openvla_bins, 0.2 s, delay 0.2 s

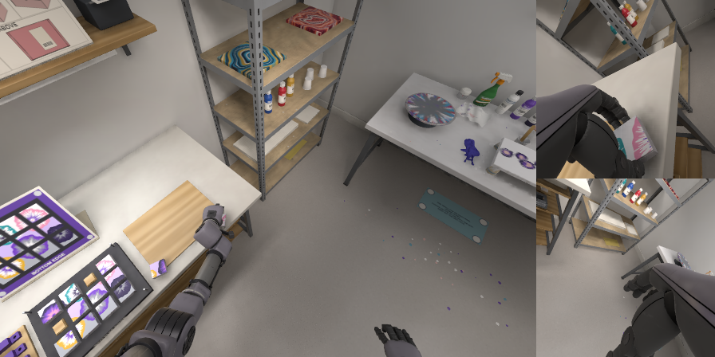R 323 483 611, 16 55 82, 3 -83 56, 96, tips 15 -12 123, 26 105 124, 5 106 125, -16 106 122, -40 102 103. L -216 181 988, -13 43 90, -2 90 -43, 50, tips 15 -14 124, 23 -79 125, 5 -79 125, -12 -41 58, -27 -38 53. Base. Camera 956, 0 -53 -85

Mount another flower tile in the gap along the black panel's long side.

128 128 128 128 128 128 255 128 128 128 128 128 128 128 128 128 128 128 128 128 128 128 127 122 118 128 128 128 93 128 126 128 128 128 128 128 128 128 128 127 127 128 128 128 128 128 128
